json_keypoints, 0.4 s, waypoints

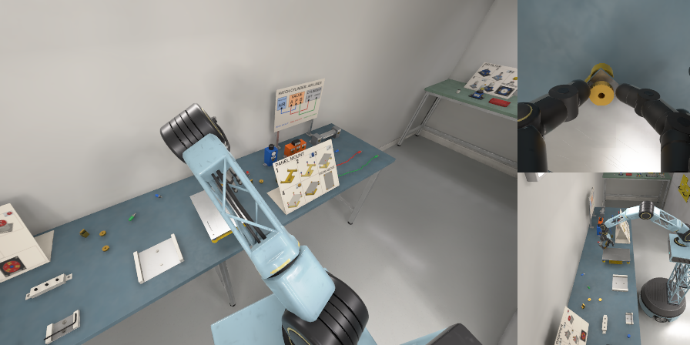R 835 32 120, 0 0 -100, -67 -74 0, 27, tips 0 -27 176, 30 95 176, 0 23 177, -30 94 176. Base. Camera 17 169 928, 67 -30 -68, -40 -92 0
{"arm": {"points": [835.4, 32.3, 240.2, 851.1, 49.3, 120.1, 819.7, 14.7, 120.2], "thumb": [0.0, -26.7, 175.9], "index": [30.3, 95.1, 175.9], "middle": [0.0, 23.3, 177.4], "ring": [-30.3, 94.1, 176.3]}, "base": [0.0, 0.0, 0.000]}

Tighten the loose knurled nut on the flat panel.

{"arm": {"points": [834.7, 33.0, 239.8, 833.3, 57.6, 119.7, 835.5, 7.8, 119.8], "thumb": [0.0, -27.4, 175.6], "index": [30.3, 102.6, 172.4], "middle": [0.0, 24.8, 177.3], "ring": [-30.3, 102.1, 172.8]}, "base": [-0.1, 0.0, 0.001]}
